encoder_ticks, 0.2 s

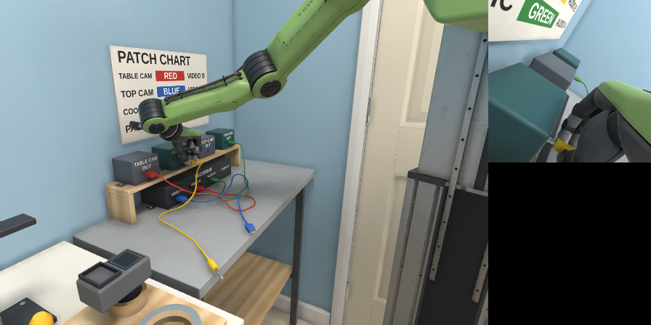R joints 12 44 53 -107 127, 252 -631 927, -25 -18 -95, -85 -44 30, 9, tips 15 34 124, 24 58 125, 7 58 125, -10 43 56. Torso joints 866. Base. Camera 610 157 1174, -56 -78 -29, -81 58 -1
2182,2546,2651,828,3489,9,15,34,124,24,58,125,7,58,125,-10,43,56,866,0,0,2048

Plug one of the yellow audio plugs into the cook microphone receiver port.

2179,2546,2658,825,3492,0,17,46,121,23,52,123,6,53,123,-10,43,56,866,0,0,2048
